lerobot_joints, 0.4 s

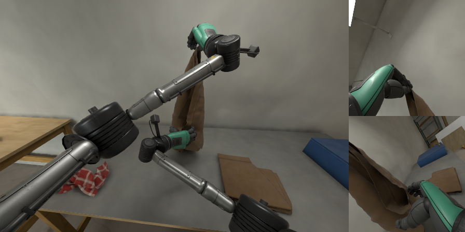R joints 51 -5 -63 80 138 109 -21, 581 11 288, 97 -3 -25, -4 -100 -1, 80, tips 15 -1 124, 21 94 125, 4 94 125, -13 95 122, -28 96 106. L joints 94 -6 -60 65 -24 -80 64, 665 -43 624, 88 29 -38, -36 -11 -93, 0, tips 12 -42 125, 22 -48 125, 2 -50 127, -13 -47 122, -28 -49 109. Torso joints 318. Base. Head 5 25. Camera 118 8 603, 88 8 -47, 9 -100 0
{"right_j1.pos": 51.0, "right_j2.pos": -5.5, "right_j3.pos": -62.7, "right_j4.pos": 79.5, "right_j5.pos": 138.1, "right_j6.pos": 109.2, "right_j7.pos": -21.1, "right_grip.pos": 83, "right_thumb_x.pos": 14.8, "right_thumb_y.pos": -0.7, "right_thumb_z.pos": 124.5, "right_index_x.pos": 21.3, "right_index_y.pos": 93.7, "right_index_z.pos": 125.3, "right_middle_x.pos": 3.8, "right_middle_y.pos": 94.0, "right_middle_z.pos": 125.3, "right_ring_x.pos": -12.8, "right_ring_y.pos": 94.6, "right_ring_z.pos": 121.6, "right_little_x.pos": -28.0, "right_little_y.pos": 95.8, "right_little_z.pos": 106.4, "left_j1.pos": 93.9, "left_j2.pos": -5.8, "left_j3.pos": -60.5, "left_j4.pos": 65.2, "left_j5.pos": -24.4, "left_j6.pos": -80.1, "left_j7.pos": 64.3, "left_grip.pos": 0, "left_thumb_x.pos": 12.2, "left_thumb_y.pos": -42.5, "left_thumb_z.pos": 125.2, "left_index_x.pos": 21.7, "left_index_y.pos": -48.4, "left_index_z.pos": 125.1, "left_middle_x.pos": 1.8, "left_middle_y.pos": -50.2, "left_middle_z.pos": 126.9, "left_ring_x.pos": -12.8, "left_ring_y.pos": -46.8, "left_ring_z.pos": 122.0, "left_little_x.pos": -27.8, "left_little_y.pos": -48.7, "left_little_z.pos": 109.4, "t1.pos": 318.3, "forward.pos": 0.0, "left.pos": 0.0, "turn_left.pos": 0.0, "pan.pos": 4.9, "tilt.pos": 25.0}

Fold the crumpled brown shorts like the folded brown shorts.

{"right_j1.pos": 53.5, "right_j2.pos": -5.8, "right_j3.pos": -64.0, "right_j4.pos": 75.8, "right_j5.pos": 141.3, "right_j6.pos": 108.2, "right_j7.pos": -18.7, "right_grip.pos": 83, "right_thumb_x.pos": 14.9, "right_thumb_y.pos": -0.8, "right_thumb_z.pos": 124.5, "right_index_x.pos": 21.3, "right_index_y.pos": 94.0, "right_index_z.pos": 125.2, "right_middle_x.pos": 3.8, "right_middle_y.pos": 94.2, "right_middle_z.pos": 125.3, "right_ring_x.pos": -12.7, "right_ring_y.pos": 94.5, "right_ring_z.pos": 121.4, "right_little_x.pos": -28.0, "right_little_y.pos": 96.0, "right_little_z.pos": 106.3, "left_j1.pos": 93.9, "left_j2.pos": -5.8, "left_j3.pos": -60.5, "left_j4.pos": 65.3, "left_j5.pos": -24.4, "left_j6.pos": -80.2, "left_j7.pos": 64.3, "left_grip.pos": 0, "left_thumb_x.pos": 20.4, "left_thumb_y.pos": -84.9, "left_thumb_z.pos": 101.8, "left_index_x.pos": 18.5, "left_index_y.pos": -26.2, "left_index_z.pos": 113.9, "left_middle_x.pos": 5.6, "left_middle_y.pos": -35.8, "left_middle_z.pos": 119.0, "left_ring_x.pos": -12.8, "left_ring_y.pos": -46.7, "left_ring_z.pos": 122.0, "left_little_x.pos": -27.7, "left_little_y.pos": -49.4, "left_little_z.pos": 109.3, "t1.pos": 319.2, "forward.pos": 0.0, "left.pos": 0.0, "turn_left.pos": 0.0, "pan.pos": 4.9, "tilt.pos": 25.1}
